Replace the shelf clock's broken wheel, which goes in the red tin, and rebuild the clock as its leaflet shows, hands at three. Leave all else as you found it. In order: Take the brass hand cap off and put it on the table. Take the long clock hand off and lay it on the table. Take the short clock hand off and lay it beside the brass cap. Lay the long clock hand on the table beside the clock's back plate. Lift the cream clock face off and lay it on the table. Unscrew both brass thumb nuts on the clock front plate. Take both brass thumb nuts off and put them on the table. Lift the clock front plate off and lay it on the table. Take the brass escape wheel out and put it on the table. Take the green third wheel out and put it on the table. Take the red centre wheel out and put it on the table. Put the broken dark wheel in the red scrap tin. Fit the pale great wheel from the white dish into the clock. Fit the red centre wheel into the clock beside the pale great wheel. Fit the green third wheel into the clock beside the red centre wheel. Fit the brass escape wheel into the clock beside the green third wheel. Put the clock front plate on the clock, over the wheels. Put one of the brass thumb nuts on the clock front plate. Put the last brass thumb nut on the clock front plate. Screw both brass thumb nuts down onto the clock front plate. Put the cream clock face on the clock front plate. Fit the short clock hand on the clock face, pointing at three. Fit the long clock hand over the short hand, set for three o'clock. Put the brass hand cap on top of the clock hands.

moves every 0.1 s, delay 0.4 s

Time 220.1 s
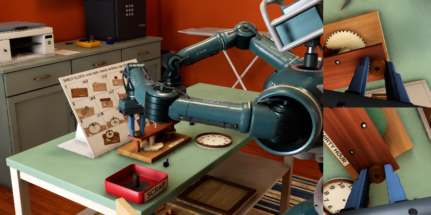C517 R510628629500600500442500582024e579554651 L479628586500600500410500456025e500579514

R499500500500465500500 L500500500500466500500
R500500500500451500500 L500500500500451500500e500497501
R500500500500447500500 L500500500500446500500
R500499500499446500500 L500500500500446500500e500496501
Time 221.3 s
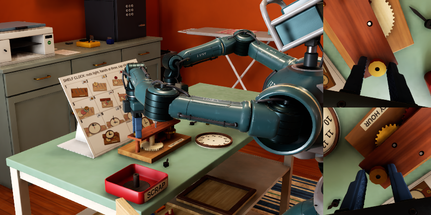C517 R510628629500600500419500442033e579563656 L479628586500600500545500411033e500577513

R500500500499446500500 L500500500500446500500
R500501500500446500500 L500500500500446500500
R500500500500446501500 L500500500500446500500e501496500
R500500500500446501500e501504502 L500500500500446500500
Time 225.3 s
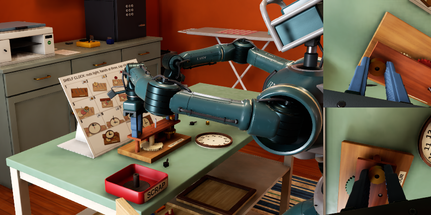C517 R510628629500600500587500451023e579570658 L479628586500600500563500578024e500575513

R502500501500554499500 L501500500500554500500
R501500500500554499500 L501500500500554500500e500501500
R501500500500554499500 L501500500500554500500
R501500500500554500500 L501500500500554500500
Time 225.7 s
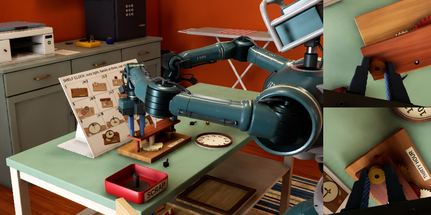C517 R510628629500600500533500406023e579567658 L479628586500600500599500517024e500576513

R501500500500554500500e501491497 L501500501500555500500e500501501
R501500500500554500500 L501500501500555500500
R501500500500554500500 L501500500500554500500
R501501500500554500500 L501500500500554500500e500501499
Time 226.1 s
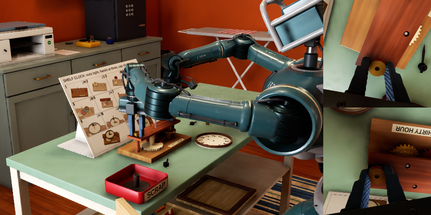C517 R510628629500600500444500417023e579564657 L479628586500600500573500432024e500578513

R501501500500554500500 L501500500500554500500
R501501500500554500500e500490495 L501500500500554500500
R501501500500554500500 L501500500500554500500
R501501500500554500500 L501500500500554500500
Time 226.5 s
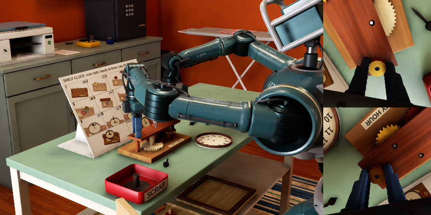C517 R510628629500600500401500484023e579561655 L479628586500600500499500400024e500578514

R501501500500554500500 L501500500500554500500e500499500
R501501500500541500500 L501500500500542500500
R500501500500520500500 L500500500500520500500
L500500500500505500500
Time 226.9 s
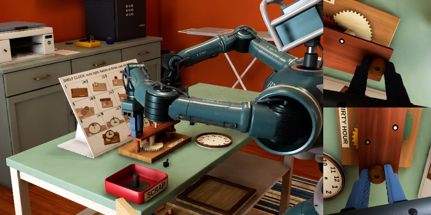C517 R510628629500600500415500553023e579557653 L479628586500600500434500425024e500579514

hold
hold
R500501501500499500510 L500500500500500500510
L500500500500500500509
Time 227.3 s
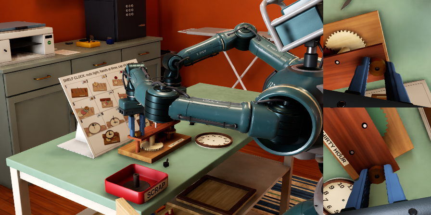C517 R510628629500600500442500581023e579555652 L479628586500600500410500456024e500579514

hold
hold
R500499500500488500500 L500500500500487500500
R500499499500466500500 L500500500500466500500
R500500500500451500500 L500500500500451500500
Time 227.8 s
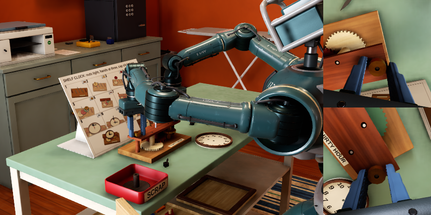C517 R510628629500600500441500581033e579555652 L479628586500600500410500456033e500579514

R500500500500446500500 L500500500500446500500e500498501
R500500500500446500500 L500500500500446500500
R500500500500446500500e500506503 L500500500500447500500e500496500
R500500500500446500500 L500500500500446500500
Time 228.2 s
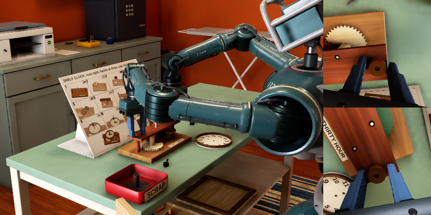C517 R510628629500600500412500548033e579558653 L479628586500600500438500421033e500579514

R499500499499446500500 L500500500500446500500
R500500500499446500500 L500500500500446500500e500498501
R500500500500446500500 L500500500500446500500
R500500500500446501500 L500500500500446500500e501495499
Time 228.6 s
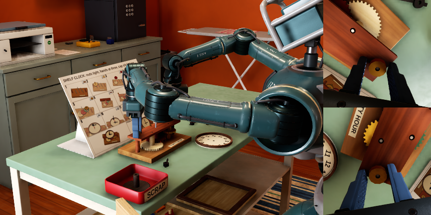C517 R510628629500600500402500478033e579561655 L479628586500600500505500400033e500578514

R500501500500446500500 L500501500500446500500
R500500500500446500500e500504502 L500500500500446500500
R500499500500446500500 L500499500500446500500
R500500500500446500500 L500499500500446500500
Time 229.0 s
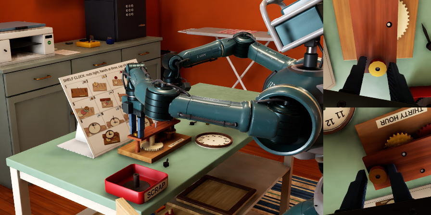C517 R510628629500600500450500414033e579565657 L479628586500600500577500436033e500577513

R500501500500447500500 L500500500500446500500e501496500
R500500500500447500500 L500500500500446500500
R500500499499446500500 L500500500500446500500
R499500500499446500500e500503501 L500500500500446500500
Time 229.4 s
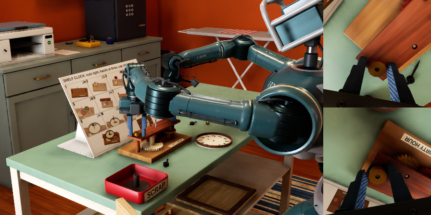C517 R510628629500600500539500408033e579567658 L479628586500600500597500523033e500576514

R500500500500446500500 L500500500500446500500
R500500500500446500500 L500500500500446500500e501495500
R500500500500446500500 L500500500500446500500
R500500500500446501500 L500500500500447500500
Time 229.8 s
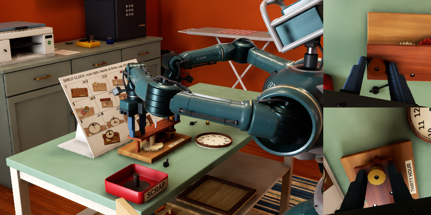C517 R510628629500600500594500465033e579570658 L479628586500600500549500587033e500575514

R500500500500446500500 L500500500500446500500e501496499
R500500500500446500500 L500500500500446500500
R500500500500446500500 L500500500500446500500
R500500500500446500500 L500500500500446500500e502493499
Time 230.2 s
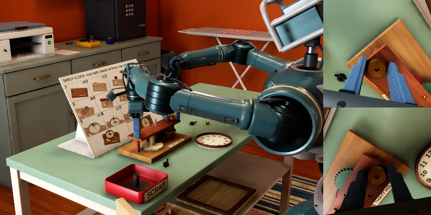C517 R510628629500600500593500536033e579572659 L479628586500600500480500598033e501573514

R500500500500446500500 L500500500500446501500
R500500500500458500500 L500500500500459501500
R500500500500480500500 L500500500500480500500
hold
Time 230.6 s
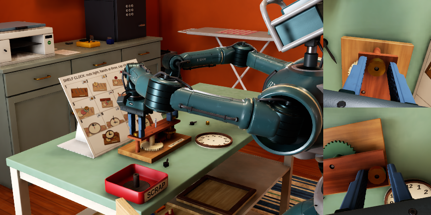C517 R510628629500600500537500593033e578574659 L479628586501600500415501552033e501571514

hold
R500500500500501500467 L501500500501501500467
hold
R500500500500500500500 L500500500500500500500
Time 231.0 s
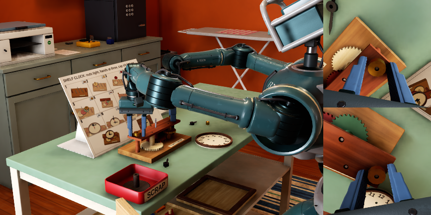C517 R510628629500600500489500599033e578575660 L479628586500600500400500506033e501570514

R500500500
hold
hold
R500500500500512500500e500495499 L500500500500512500500
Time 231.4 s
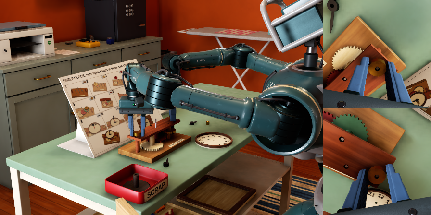C517 R510628629500600500490500599025e578575660 L479628586500600501400500506024e501570514

R500500500500534500500 L500500500500534500500
R500500500500549500500 L500500500500549500500
R500500500500553500500 L500500500500553500500e499503501
R500500500500554500500 L500500500500554500500
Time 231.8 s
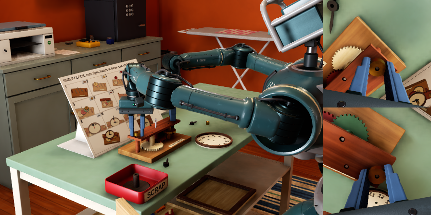C517 R510628629500600500497500600024e578575659 L479628586500600500401500513023e501571514

R500500500500554500500 L500500500500554500500
R500500500500554499500 L500500500500554500500e500501500
R500500500500554499500e500493498 L500500500500554500500
R500500500500554500500 L500500501500554500500
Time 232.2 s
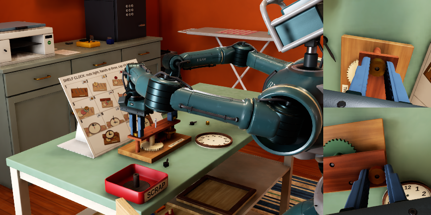C517 R510628629500600500568500573024e579573659 L479628586500600500439500579023e501573514

R500500500500554500500 L500500501500554500500
R500500500500554499500 L500500500500554500500
R501501500500554499500 L500500500500554500500e500502499
R501501500500554500500e500493498 L500500500500554500500
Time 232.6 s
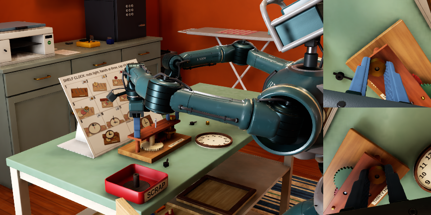C517 R510628629500600500599500490024e579571659 L479628586500600500526500596023e500574514

R501501501500554499500 L500500500500554500500
R501501500500554499500 L500500500500554500500
R501501500500554499500 L500500500500554500500
R501501500500554499500 L500500500500554500500e500501499
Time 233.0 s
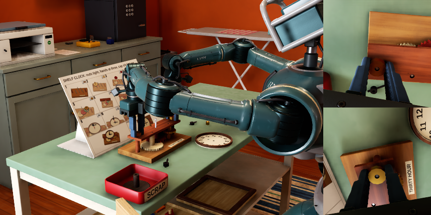C517 R510628629500600500560500420024e579569658 L479628586500600500589500546023e500575514

R501501500500554499500e500492497 L500500500500554500500
R501501500500554499500 L500500501500554500500
R501501500500554499500 L500500500500554500500
R501501500500554500500 L500500500500554500500
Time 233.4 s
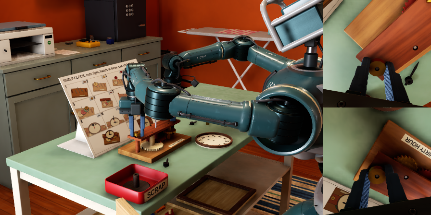C517 R510628629500600500483500401024e579566657 L479628586500600500594500467023e500577513

R501501500500554500500 L500500500500554500500e500500500
R501501500500554500500e500490495 L500500500500554500500
R501501500500554500500 L500500501500554500500
R501501500500554500500 L500500500500555500500
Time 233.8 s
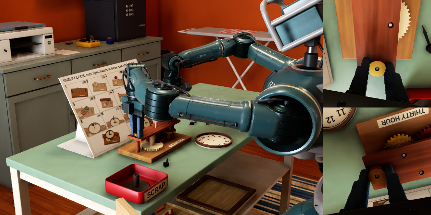C517 R510628629500600500422500437024e579563656 L479628586500600500549500413023e500578513

R501501500500554500500 L500500500500555500500e500500500
R501501500500554500500 L500500500500554500500
R501501501500553500500 L500500500500554500500
R501501501500541500500 L500500500500541500500
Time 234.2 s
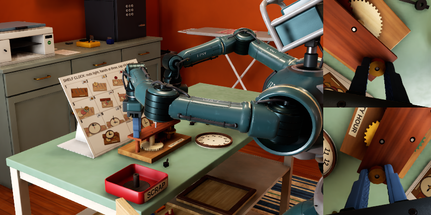C517 R510628629500600500403500525024e579559654 L479628586500600500459500409023e500579513

R501501501500520500500 L500500500500520500500
hold
hold
R501501501500500500510 L500500500500499500510
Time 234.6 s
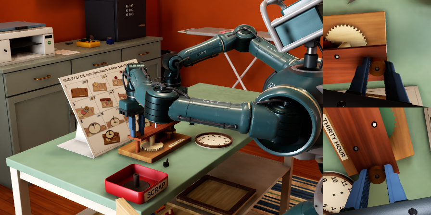C517 R510628629500600500437500578024e579556652 L479629586500600500413500451023e500580513

R501501501500500500509
hold
hold
hold
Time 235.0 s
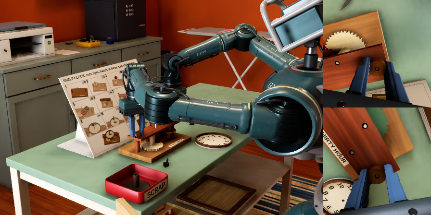C517 R510628629500600500441500581024e579556652 L479629586500600500410500455028e500580513

hold
hold
hold
R499500500500496500500 L500500500500497500500
R499500500500478500500 L500500500500479500500e500496501
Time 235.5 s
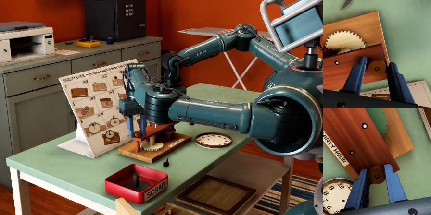C517 R510628629500600500441500581030e579556652 L479629586500600500411500455033e500580513

R500500500500458500500 L500500500500460500500
R500500499500450500500 L500500501500452500500
R500500500500449500500e500506503 L500500500500451500500
R500500500500448500500 L500500500500450500500e500497501
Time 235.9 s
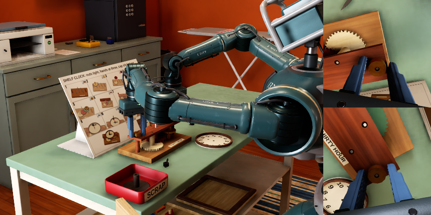C517 R510628629500600500436500577033e579557653 L479629586500600500414500450033e500579513

R500500500500448500500 L500500500500450500500
R500501500500449500500 L500500500500450500500
R499500500500449500500 L500501500500450500500e500497502
R500500499500448500500 L500500500500450500500
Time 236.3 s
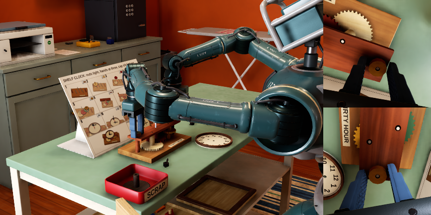C517 R510628629500600500401500512033e579560655 L479629586500600500468500405033e500579513

R500500500499449500500 L500499500500450500500
R500500500500449500500 L500500500500450500500e501496499
R500500500500448500500 L500500500500450500500
R500500499500448500500 L500500500500450500500
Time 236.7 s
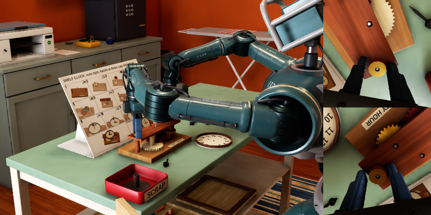C517 R510628629500600500421500438033e579563656 L479629586500600500543500410033e500578513

R500501500500449500500 L500500500500450499500
R500500500500449500500e500503501 L500500500500451500500e500497500
R500500500500448500500 L500500500500451500500
R500500500499448500500 L500500500500450500500
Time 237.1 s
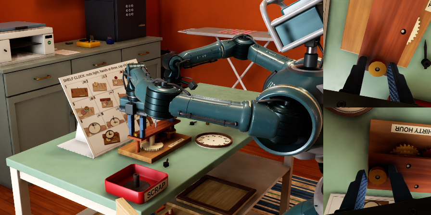C517 R510628629500600500488500401033e579567658 L479628586500600500593500464033e500577514

R500501500499449500500 L500500500500450500500e501495500
R499500500500449500500 L500500500500450500500
R500500500500448500500 L500500500500450500500
R500500500500448500500e500503501 L500500500500450500500
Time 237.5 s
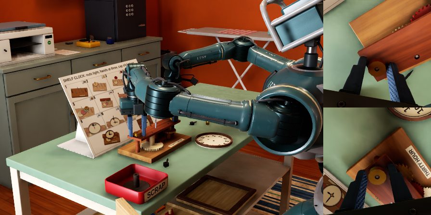C517 R510628629500600500562500422033e579569658 L479629586500600500592500538033e500576514

R500500500500449501500 L500500500500454500500
R500500499500449500500 L500500500500471500500
R500500500500452500500
R500500500500470500500
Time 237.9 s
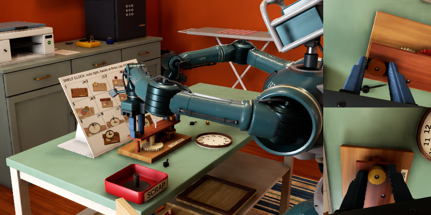C517 R510628629500600500600500498033e579571659 L479629586500600500531500595033e500575514

R500500500500490500500
hold
R500500500500500500467 L500500500500500500467
hold
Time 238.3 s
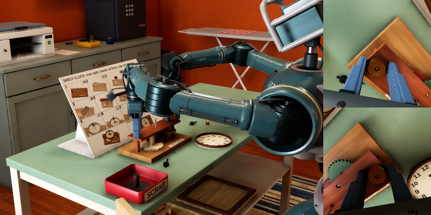C517 R510628629500600500581500559033e579573659 L479629586500600500506500600033e500575514

hold
hold
R500500500500504500500 L500500500500504500500
R500500500500523500500 L500500500500522500500e500499500
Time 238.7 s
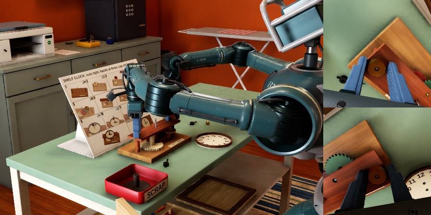C517 R510628629500600500580500560025e578573659 L479629586500600500506500600026e500575514

R500500500500543500500 L500500500500542500500
R500500500500551500500e500493498 L500500500500550500500
R500500500500552500500 L500500500500552500500e500501499
R500500500500553500500 L500500500500552500500
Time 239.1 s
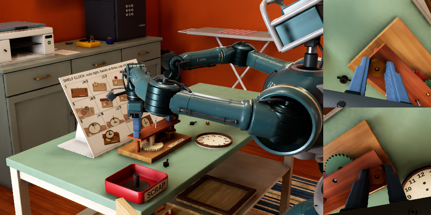C517 R510628629500600500588500547024e578573659 L479629586500600500521500598025e500575514

R500500500500553500500 L500500500500552499500
R501500500500553500500 L500500500500552499500
R501500500500554500500 L500500500500553500500e500501499
R501500500500554500500 L500500500501553500500
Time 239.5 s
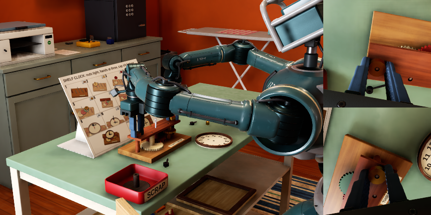C517 R510628629500600500596500470024e579570659 L479629586500600500583500555025e500576514

R501500500500553500500e501492498 L500500500500552499500
R501500500500553499500 L500500500500552499500
R501500500500553499500 L500500500500552500500e500500499
R500501500500553500500 L500500500500552500500
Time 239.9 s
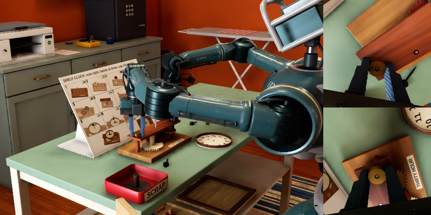C517 R510628629500600500544500410024e579569658 L479629586500600500598500478025e500577513

R500501500500553500500 L500500500500549500500
R500501501500553500500 L500500500500531500500
R500501501500550500500e501491497
R500501501500532500500
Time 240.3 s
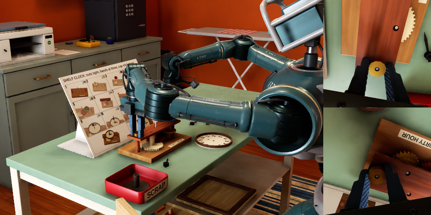C517 R510628629500600500466500406024e579565657 L479629586500600500553500415025e500578514

hold
hold
hold
R501501500500511500500 L500500500500511500500
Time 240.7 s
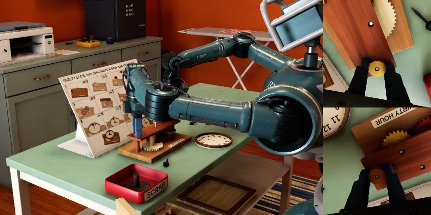C517 R510628629500600500415500447023e579562656 L479629586500600500529500404024e500579514

R501501500500521500500 L500500500500521500500
R501501500500516500500 L500500500500515500500
L500500500500505500500
hold
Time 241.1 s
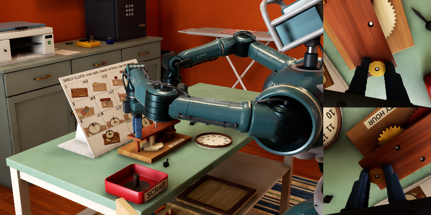C517 R510628629500600500411500454023e579562656 L479629586500600500523500403024e500579513

hold
R500501500500512499500 L500500500500512500500e500497502
R500501500500521499500 L500500500500521500500
R500501500500516500500 L500500500500515500500
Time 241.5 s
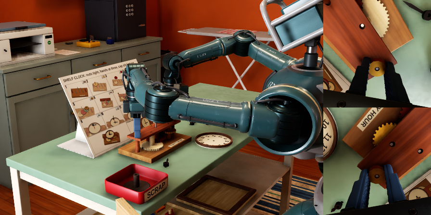C517 R510628629500600500406500466023e579562656 L479629586500600500510500400023e500579513

L501500500500506500500
R500501500500503500500
hold
hold
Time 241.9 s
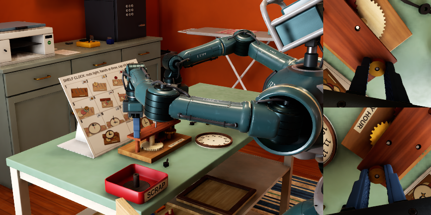C517 R510628629500600500402500482023e579561655 L479629586500600500492500400023e500579514

R500501500500512500500
R500501501500521500500
R500501501500517500500
hold
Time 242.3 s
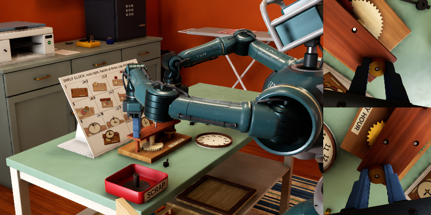C517 R510628629500600500401500485023e579561655 L479629586500600500490500400023e500579513

hold
R499501501500518500500
R499501501500535500500
R499501501500541500500
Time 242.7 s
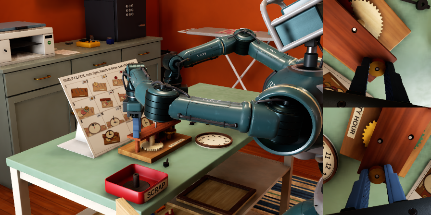C517 R510628629500600500400500504023e579560655 L479629586500600500490500401023e500579513

R499501500500539500500
R499501500500525500500
R499501501500510500500
hold
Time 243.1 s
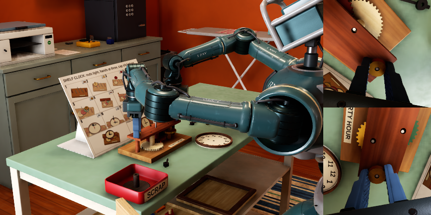C517 R510628629500600500409500542025e579559654 L479629586500600500490500401023e500579513

hold
R499501501500516500500e499495496 L500500500
R499501501500528500500
R499501501500520500500
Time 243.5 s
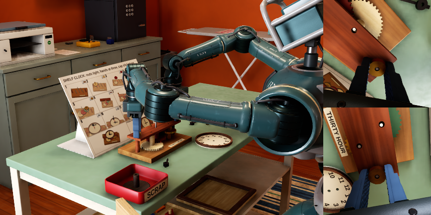C517 R510628629500600500420500560024e579558654 L479629586500600500490500401023e500579513

R499501501500507500500
hold
hold
R499501501500502500510
